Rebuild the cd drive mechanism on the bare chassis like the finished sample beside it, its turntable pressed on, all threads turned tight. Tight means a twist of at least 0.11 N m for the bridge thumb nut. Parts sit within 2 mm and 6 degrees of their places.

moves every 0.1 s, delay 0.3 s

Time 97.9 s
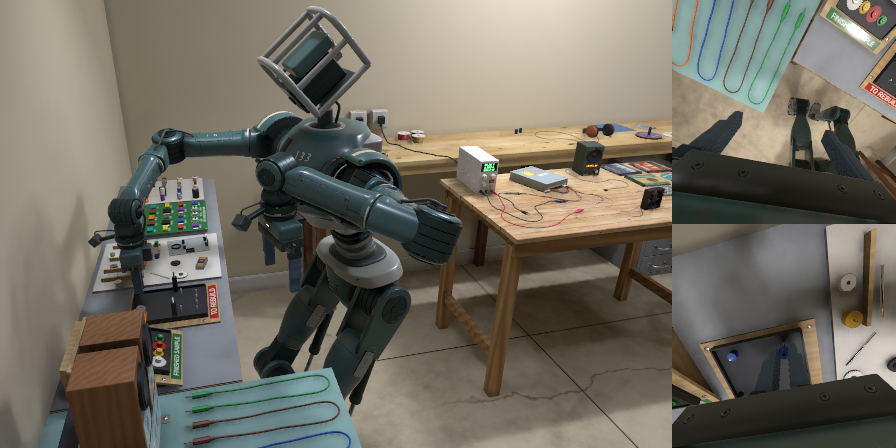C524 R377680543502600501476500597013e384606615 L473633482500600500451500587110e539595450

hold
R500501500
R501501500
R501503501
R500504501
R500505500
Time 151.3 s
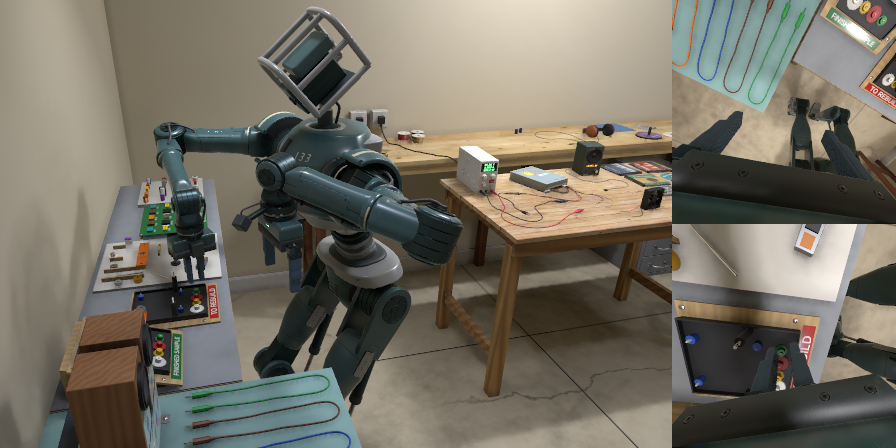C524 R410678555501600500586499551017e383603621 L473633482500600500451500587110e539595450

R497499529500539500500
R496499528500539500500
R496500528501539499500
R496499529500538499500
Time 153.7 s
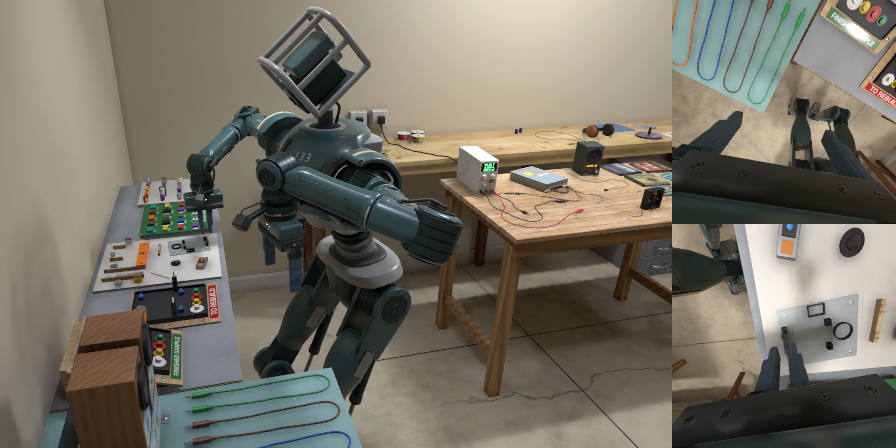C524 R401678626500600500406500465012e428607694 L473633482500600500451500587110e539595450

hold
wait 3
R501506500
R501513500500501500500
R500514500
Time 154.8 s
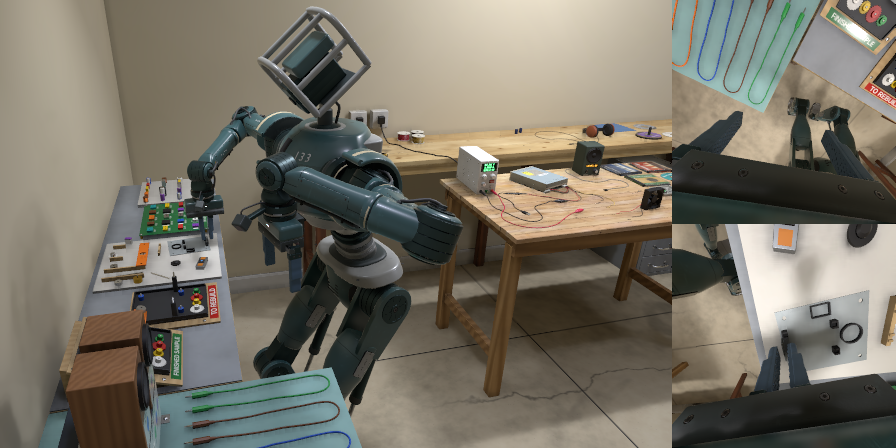C524 R401683626500600500406500466012e426607693 L473633482500600500451500587110e539595450

hold
hold
R500500500500500500487
hold
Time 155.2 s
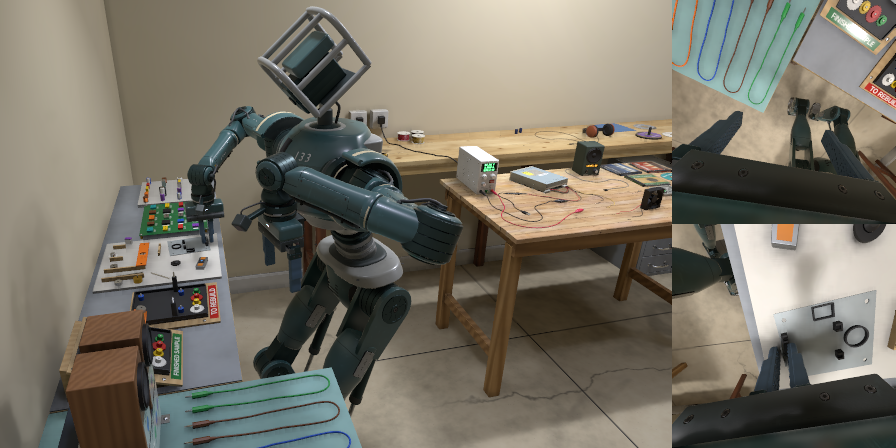C524 R401686626500600500406500466012e426607693 L473633482500600500451500587110e539595450

hold
hold
hold
hold
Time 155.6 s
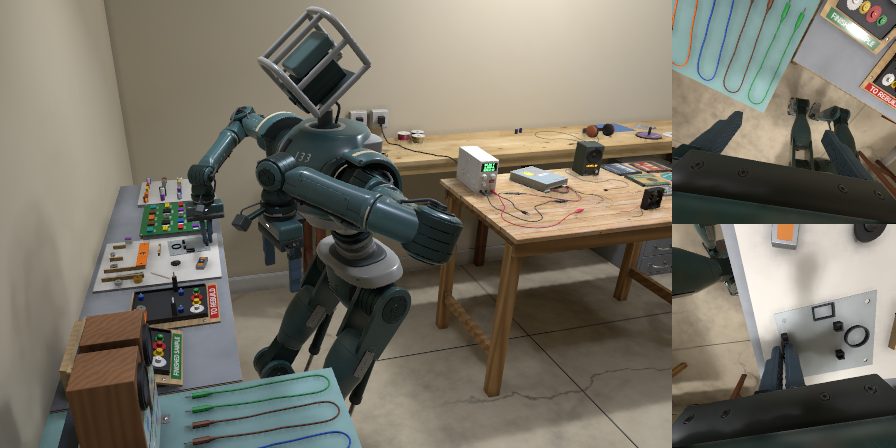C524 R401686626500600500406500466002e426607693 L473633482500600500451500587110e539595450

R499490497500497500500
R498481492500493500500
R495479479500481500500
R491480467500469500500
R489483460500463500500e458497472
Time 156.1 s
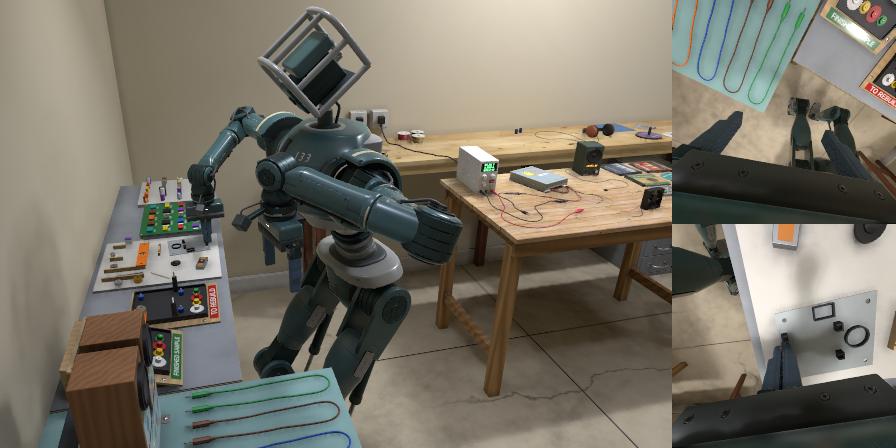C524 R401684626500600500406500465001e426607693 L473633482500600500451500587110e539595450

R489485458500462500500e459493467 Le500498501
R489486459500462501500e462491465
R488486459500462501500e466491463
R489487458500462500500e469490461
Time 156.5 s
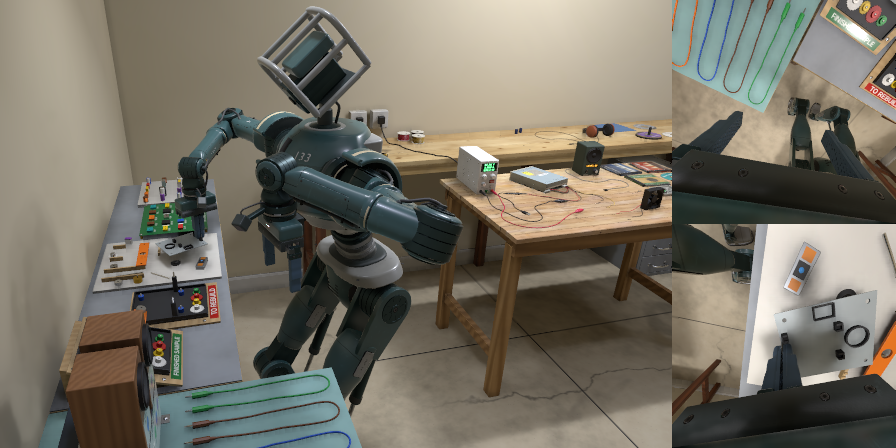C524 R398676613501600500428501430001e413607685 L473633482500600500451500587110e539595450

R489487459499462500500
R489489459499461500500
R490492459499461500500
R490495459500462500500
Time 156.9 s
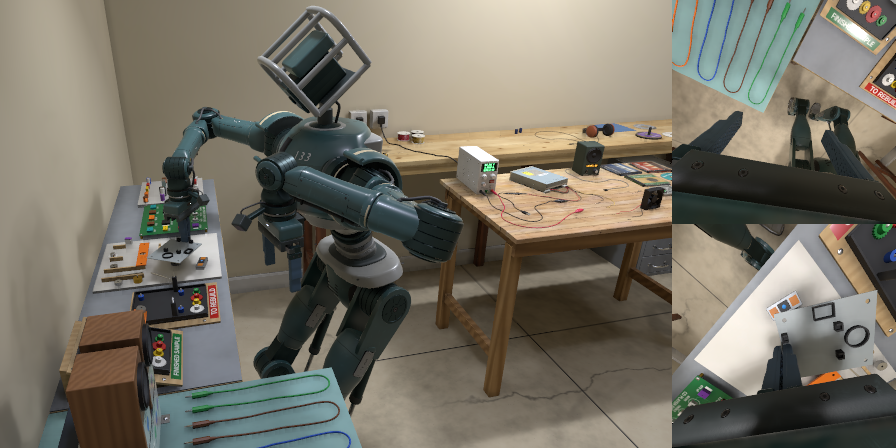C524 R393670595500600501478501402001e397602668 L473633482500600500451500587110e540594450

R490498459500462501500e486494460
R490500458499461500500
R489500459499461500500
R489500459499462500500
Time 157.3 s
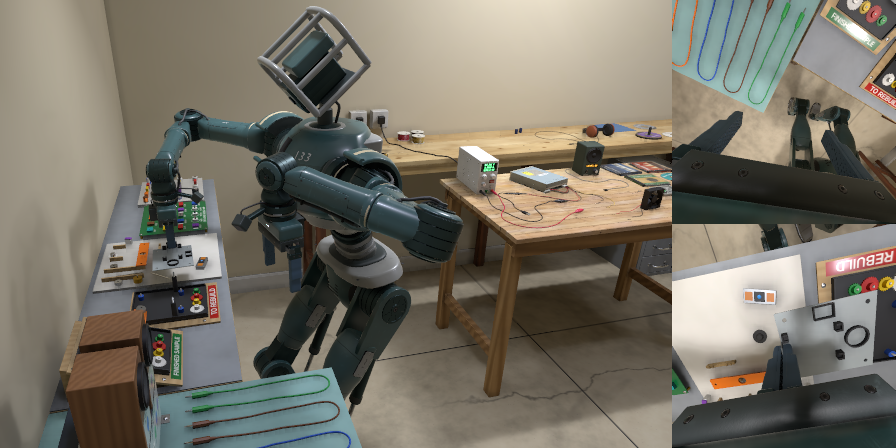C524 R388666577501600500536500407001e388600651 L473633482500600500451500587110e540594450

R490500459499462500500
R490500459500461500500
R490500460500461501500
R490503460499462500500
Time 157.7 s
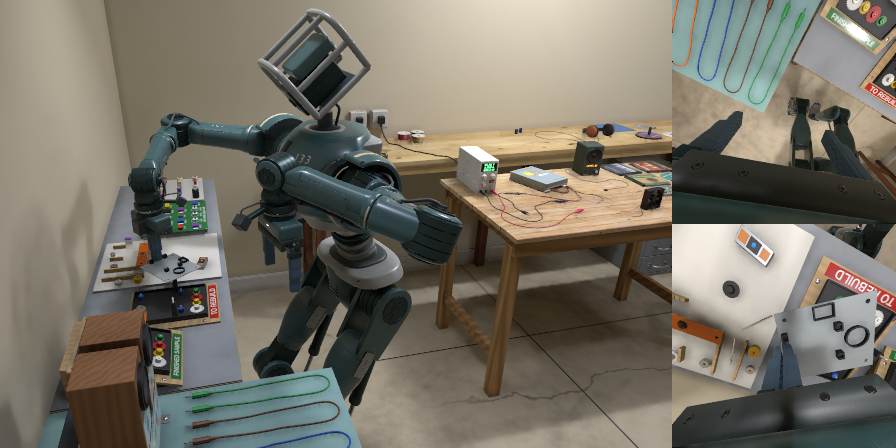C524 R383666558501600500581499442001e384600633 L473633482500600500451500587110e539595450

R490508462500464500500
R493519473500473500500
R496529485499484500500
R498527494499493501500e502509493
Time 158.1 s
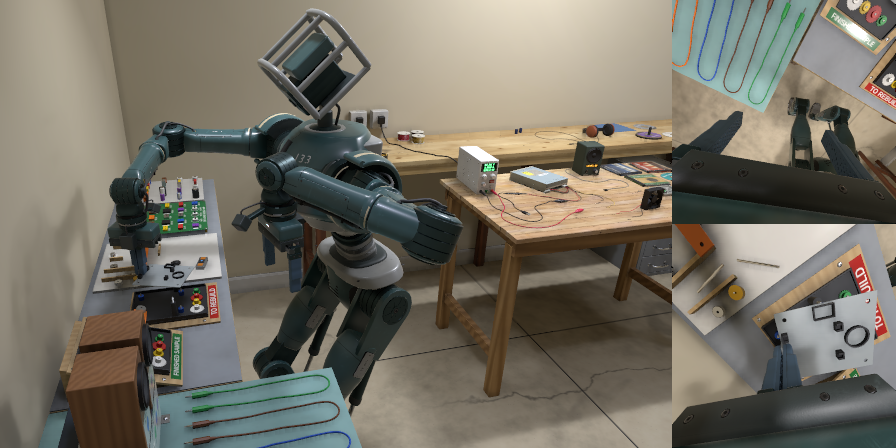C524 R379667541502600500600498496001e384602615 L473633482500600500451500587110e539595450

R499518498e501505496
R500509500
hold
hold
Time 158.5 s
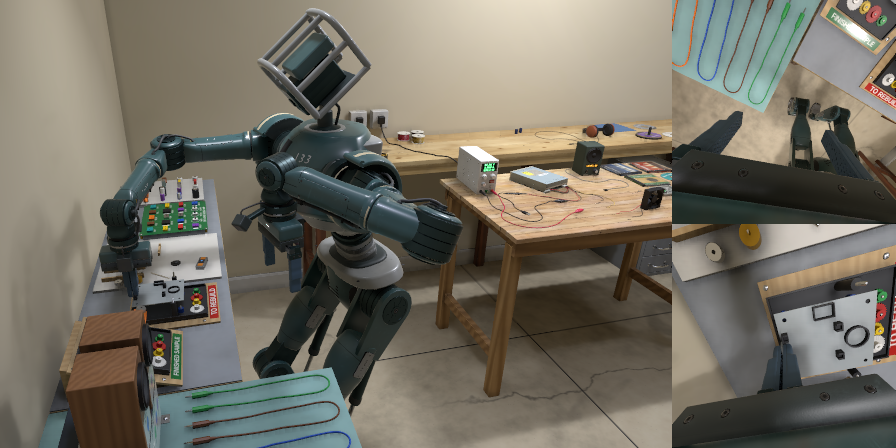C524 R377677532502600500597498524001e385607605 L473633482500600500451500587110e540595450

hold
R500500500
hold
hold
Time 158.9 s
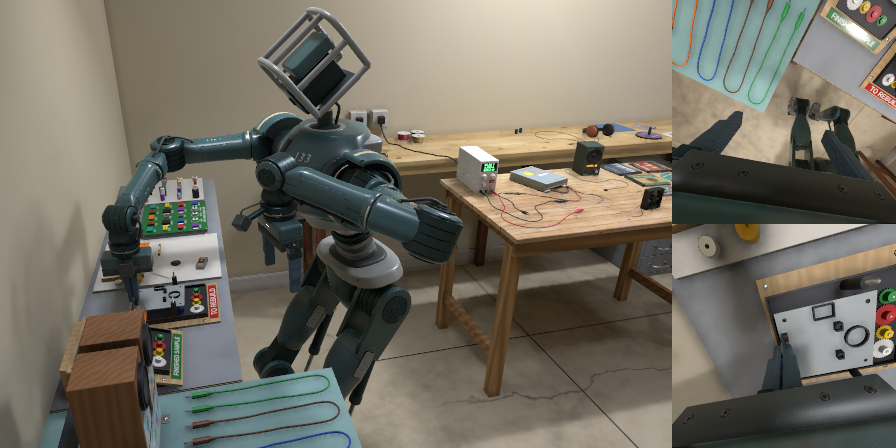C524 R377679532501600500597499524001e386608605 L473633482500600500451500587110e540595450

hold
R500501500
R500502500500499499500
R500503500
R501504500
R501504500
R500504500
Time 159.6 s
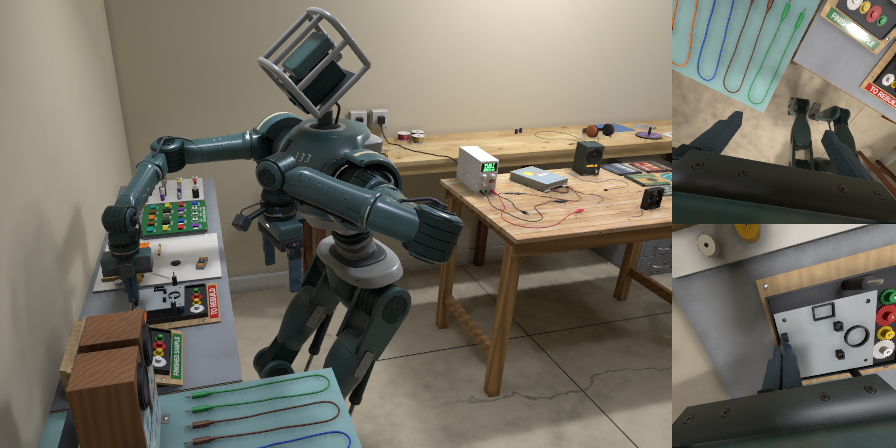C524 R377680532502600500597498525001e386609605 L473633482500600500451500587110e540595450

R500504500
R500503500
hold
hold
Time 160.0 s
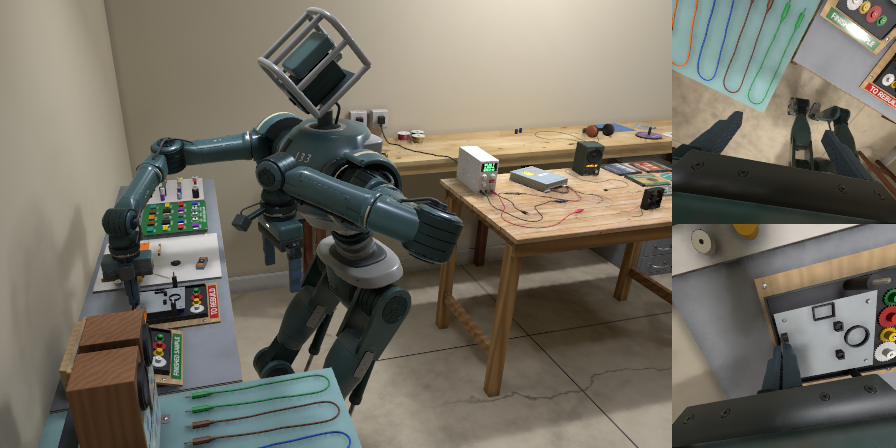C524 R377682532502600500597498525001e386610605 L473633482500600500451500587110e540595450

R500501500500500500512
hold
hold
hold
R500495500
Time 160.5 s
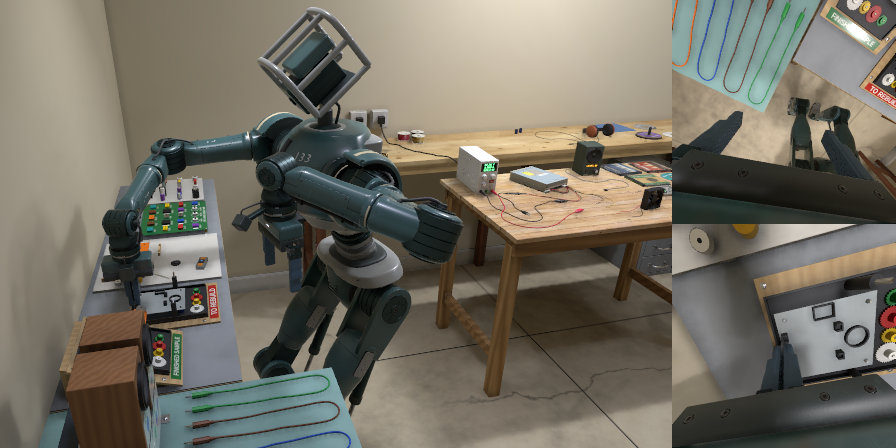C524 R377683532502600500597498525007e386610604 L473633482500600500451500587110e540595450

R500488500
R498483505
R496483513
R492488526500500500521
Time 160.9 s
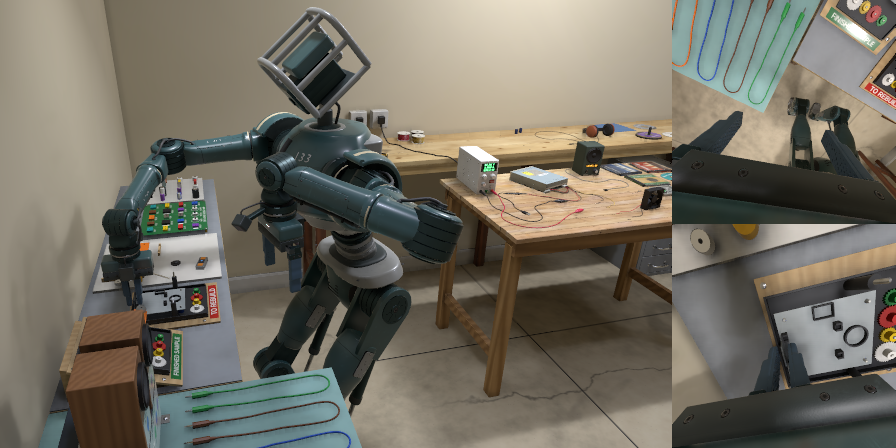C524 R377681532502600500597498525013e386610605 L473633482500600500451500587110e540595450

R488495540
R485501549
R485502551500501500500
R486503546
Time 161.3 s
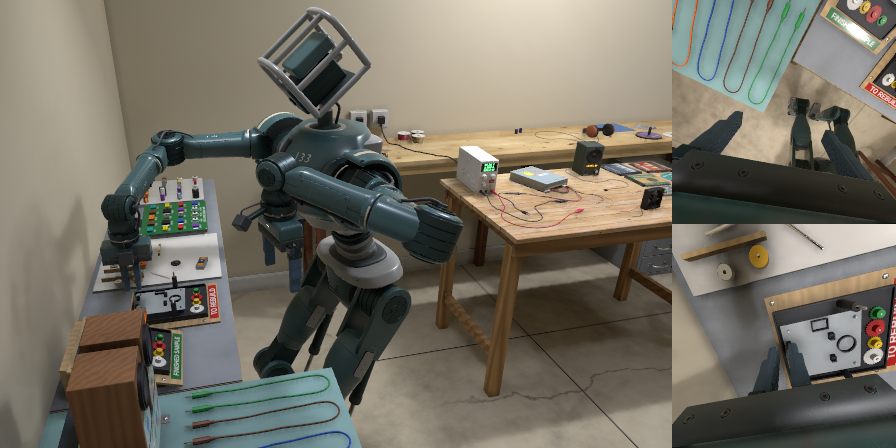C524 R375675540501600500597499525019e384606611 L473633482500600500451500587110e540595450

R489505538
R492508526501500500500
R496509514
R499508505
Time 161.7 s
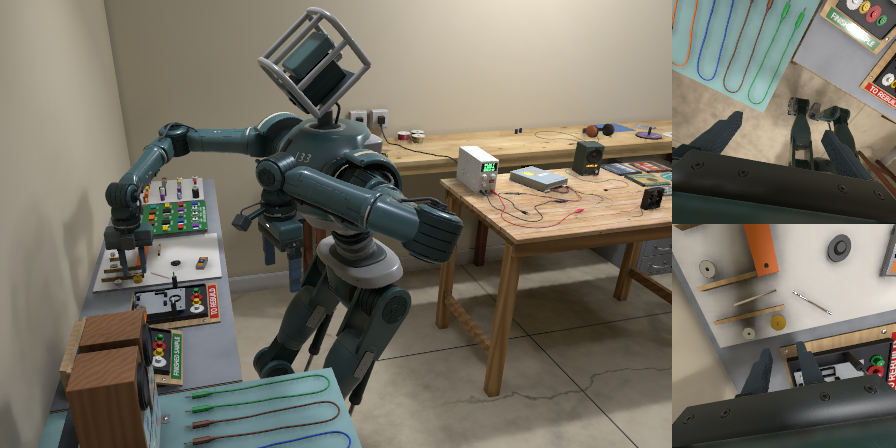C524 R368676561501600500597499524034e384606631 L473633482500600500451500587110e540595450

R500505501
hold
hold
hold
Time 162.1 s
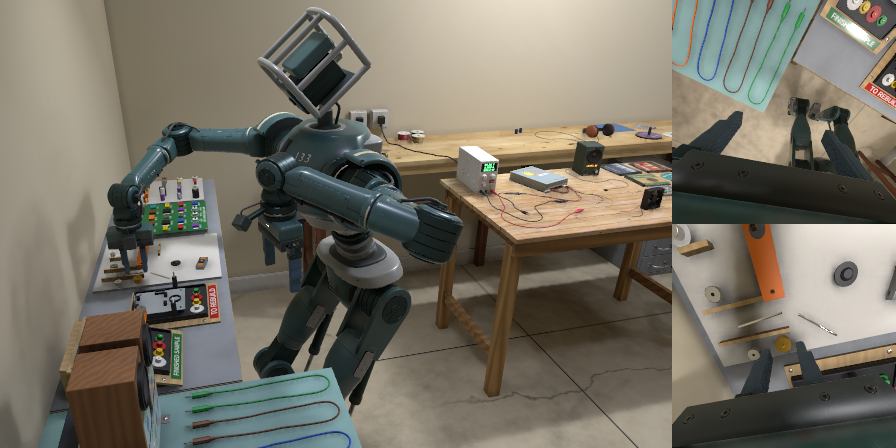C524 R367680567501600500597499524034e385607637 L473633482500600500451500587110e540595450

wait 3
R500505500
R500511500
R500512500
R500510500
R500507500
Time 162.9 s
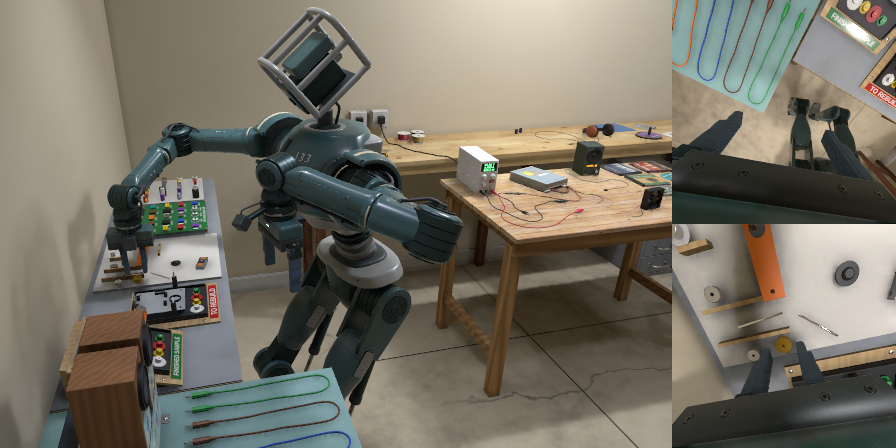C524 R367680567501600500597499524034e384608637 L473633482500600500451500587110e540595450

R500504500
hold
hold
R500500500500500500485
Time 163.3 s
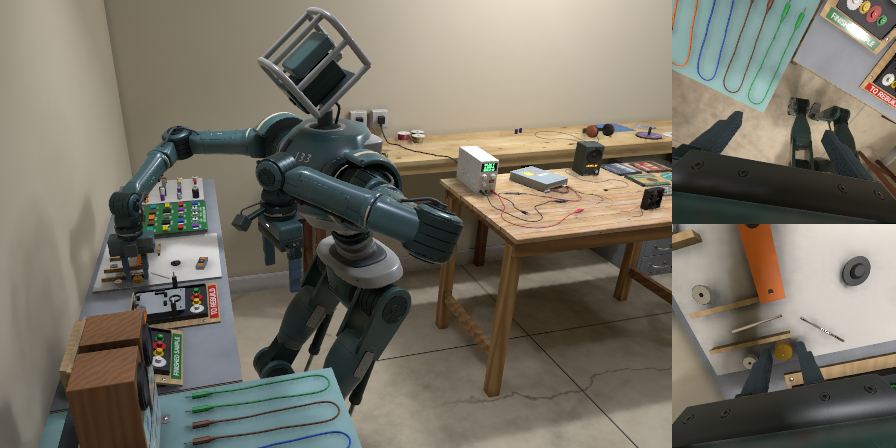C524 R367685567501600501597499524034e384610636 L473633482500600500451500587110e540595450

hold
hold
hold
hold
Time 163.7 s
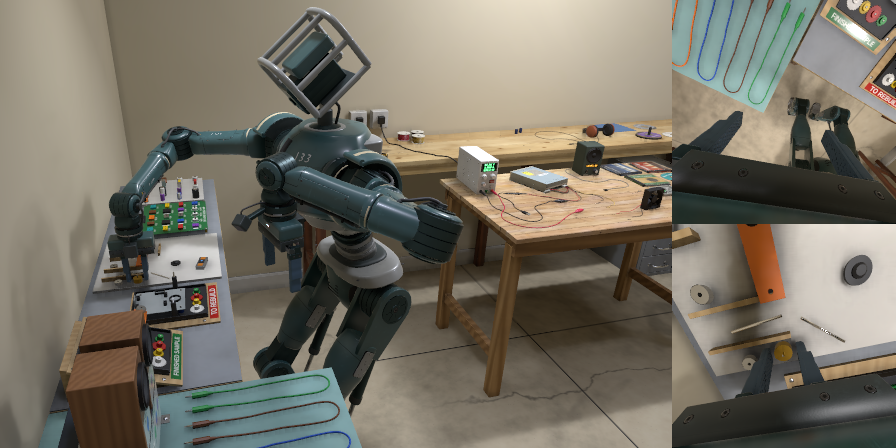C524 R367685567501600500597499524029e384610636 L473633482500600500451500587110e540595450

hold
R500491500e500493501
R503482497e499488499
R513480489
R525483480
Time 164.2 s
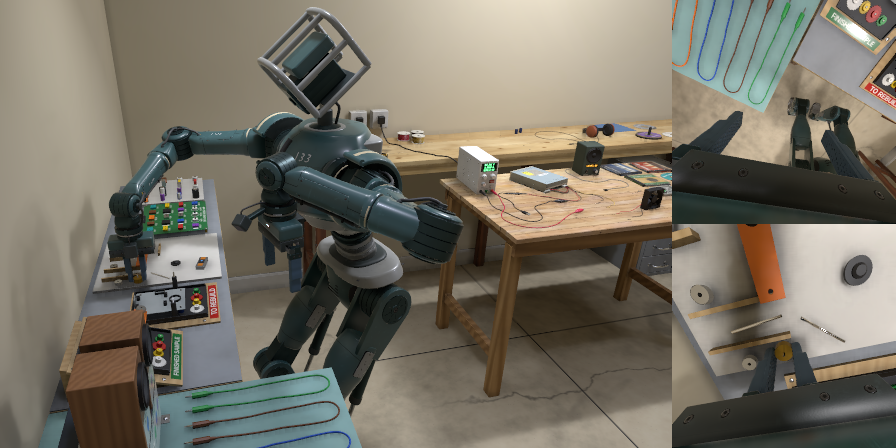C524 R367685567501600501597499524023e384610636 L473633482500600500451500587110e540595450

R535484469
R542487463
R545490461
R544495462
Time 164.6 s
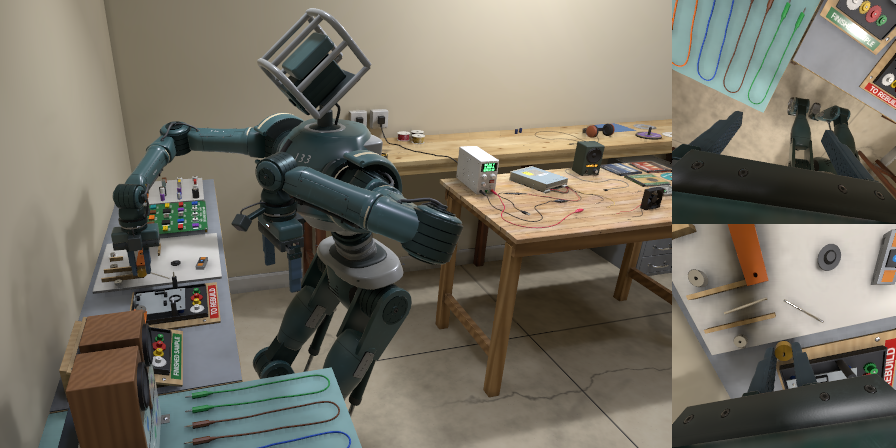C524 R374677560501600500597499524023e384605634 L473633482500600500451500587110e539595450

R538503468
R530510475
R518512485
R508512493
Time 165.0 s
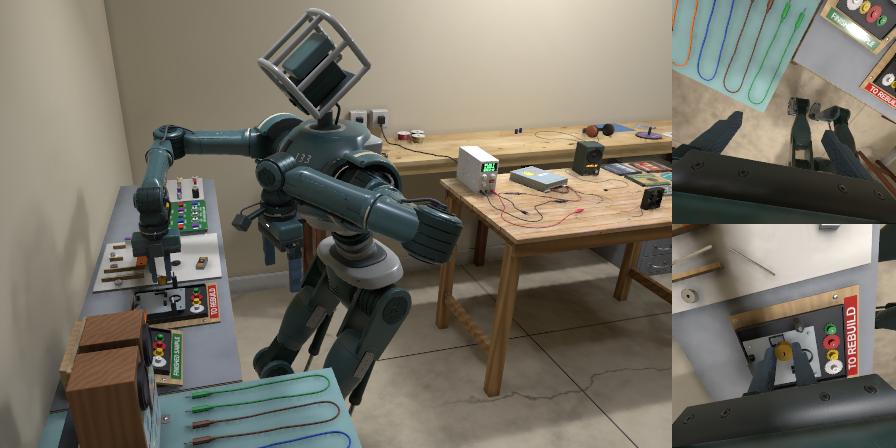C524 R393673544501600501597499524023e383604619 L473633482500600500451500587110e539595450

R502508498
hold
hold
R500500500
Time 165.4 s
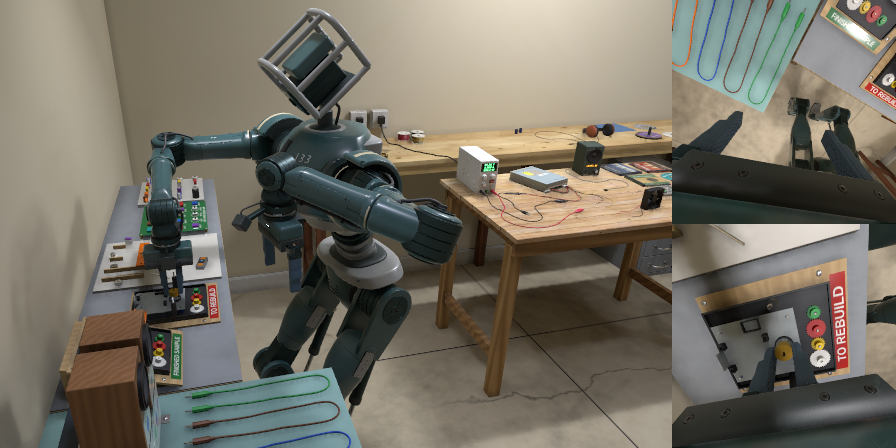C524 R400678538501600501597499524023e385607610 L473633482500600500451500587110e539595450

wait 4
R500501500
R500502500
R500504500
R500505500
R500505500
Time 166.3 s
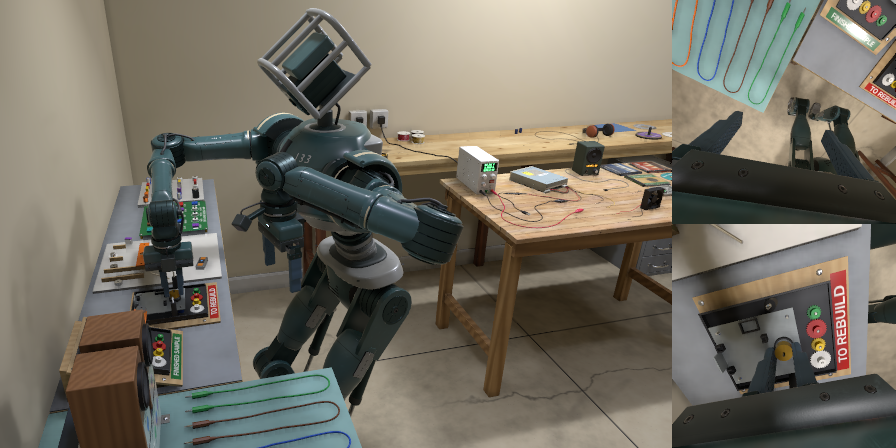C524 R400679538501600501597499524023e385608609 L473633482500600500451500587110e539595450

R500503500
hold
hold
R500501500500500500510
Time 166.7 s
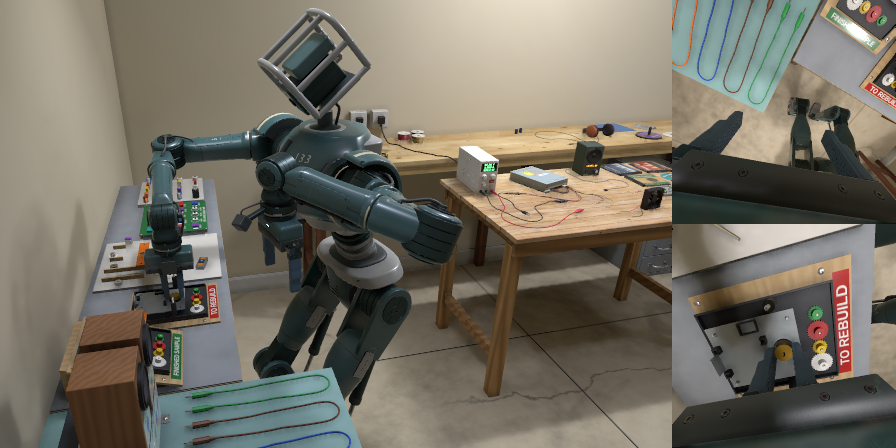C524 R400681538501600501597499524023e385609609 L473633482500600500451500587110e539595450

R500501500500500500507
hold
hold
R500495500
R499488501e499489504
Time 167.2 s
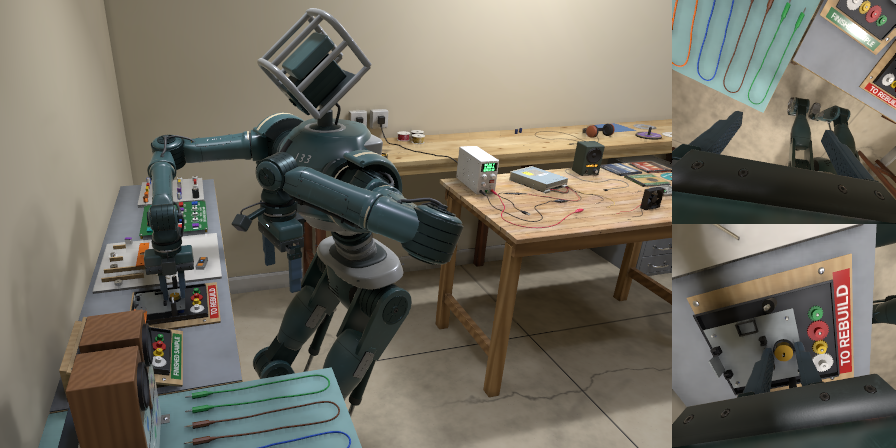C524 R400681538501600501597499524030e385609609 L473633482500600500451500587110e539595450

R497485509
R495489520
R491495534500500500508
R486499547
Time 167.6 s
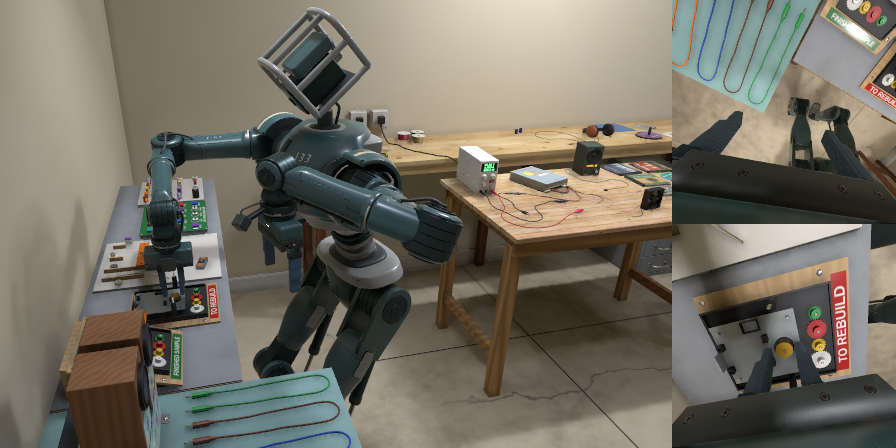C524 R400678539501600500597499524030e385607610 L473633482500600500451500587110e540595450

R485502555
R485503557
R485503556
R485503556
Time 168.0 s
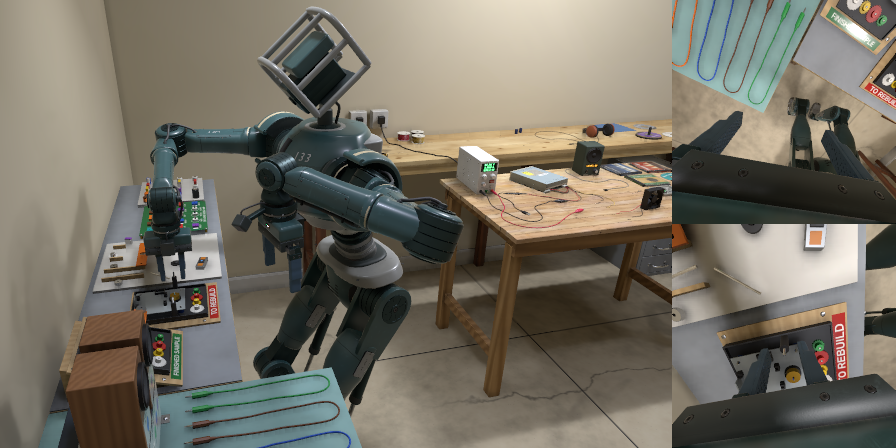C524 R395676555501600500597499524038e383604624 L473633482500600500451500587110e540595450

R486504550
R488505541
R492507529
R496510516e506501512
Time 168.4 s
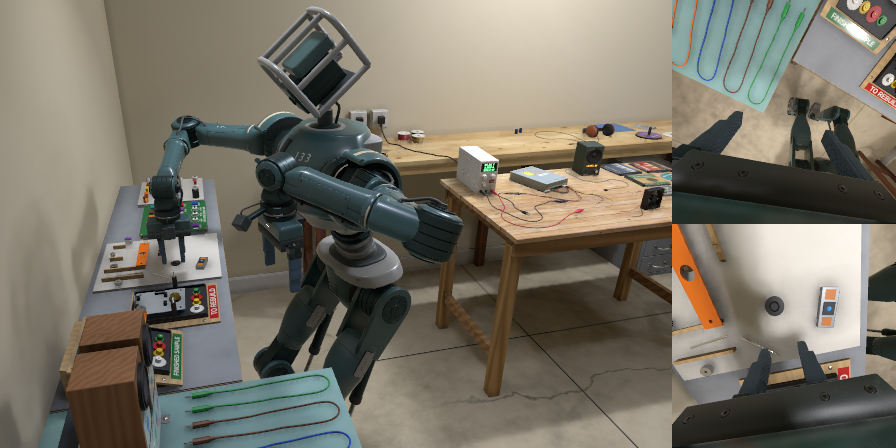C524 R389677580500600500597500524038e388605650 L473633482500600500451500587110e540595450

R498509506e501499502
R499504501500500500500
R500501499
hold
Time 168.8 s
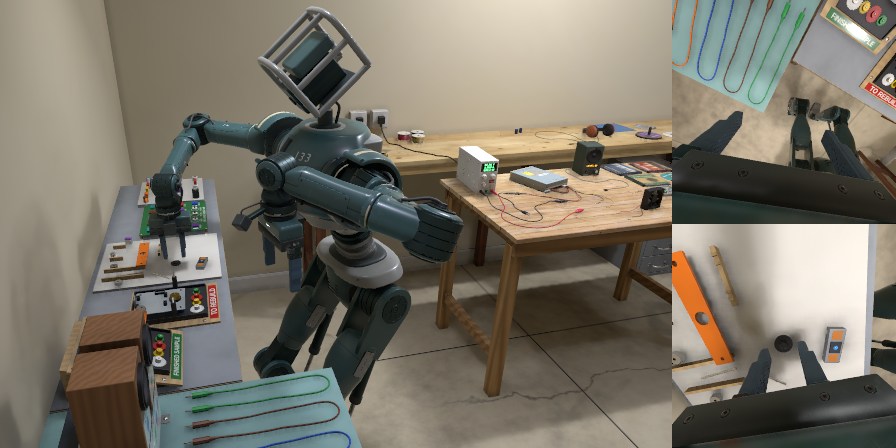C524 R386681591501600500597499524038e394606662 L473633482500600500451500587110e540595450

hold
R500500500
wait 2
R500505500
R501510501
R501511501
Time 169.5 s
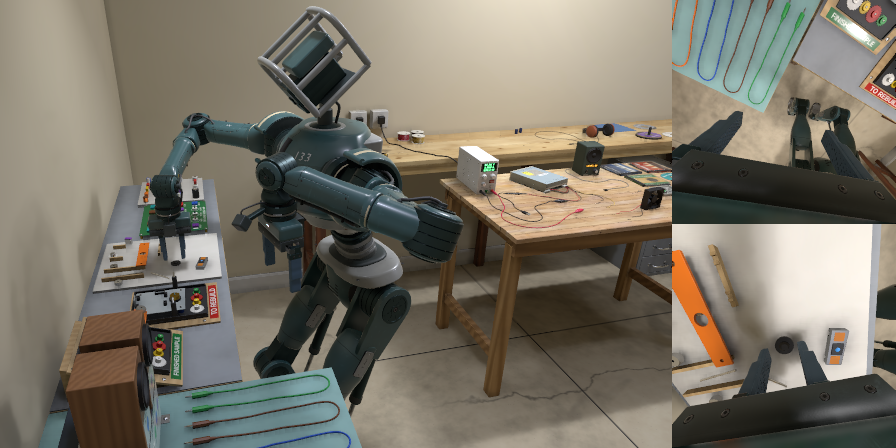C524 R386681591501600500597499524038e394606662 L473633482500600500451500587110e540594450

R500509500
R500506500
R500503500
hold
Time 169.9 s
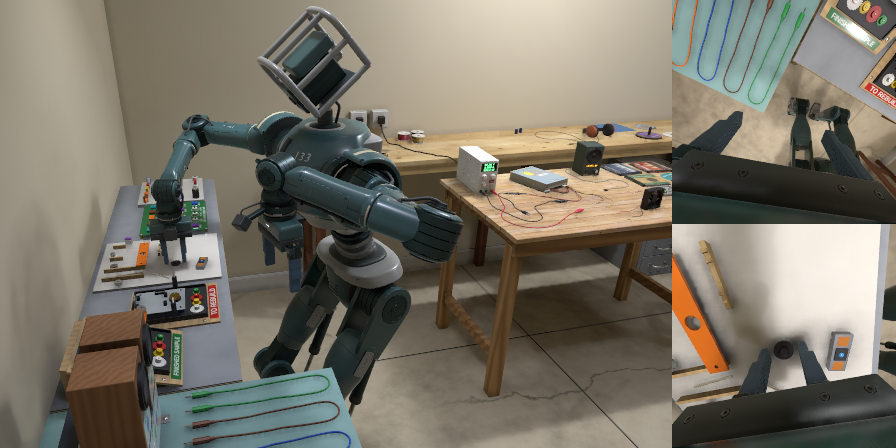C524 R386685591501600500597499524038e393607662 L473633482500600500451500587110e540594450

hold
R500500500500500500483
hold
hold
hold
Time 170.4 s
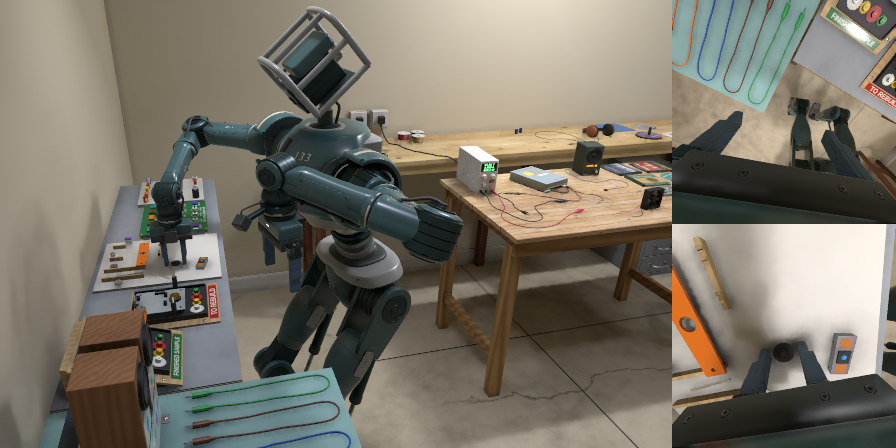C524 R386686591501600500597499524038e393608661 L473633482500600500451500587110e540594450

hold
R500500500500500500494
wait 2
R500492498
R502484493
R506480478
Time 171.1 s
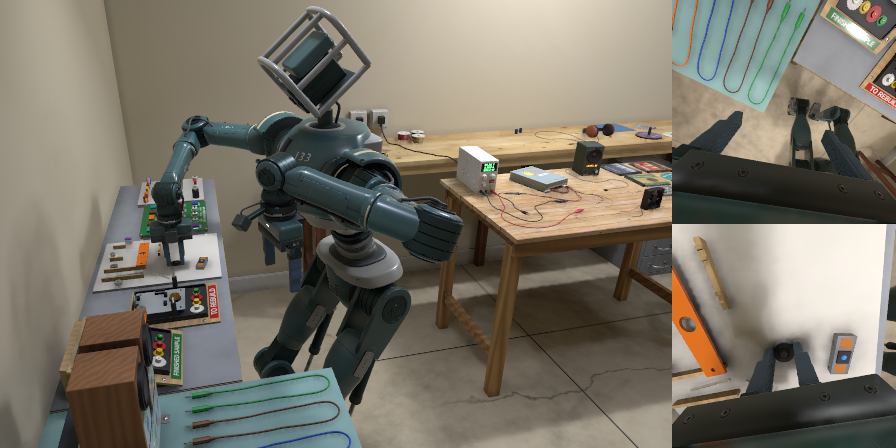C524 R386686591501600500597499524026e393608661 L473633482500600500451500587110e540594450

R510479463
R512478453
R514478448e484488450
R515478447
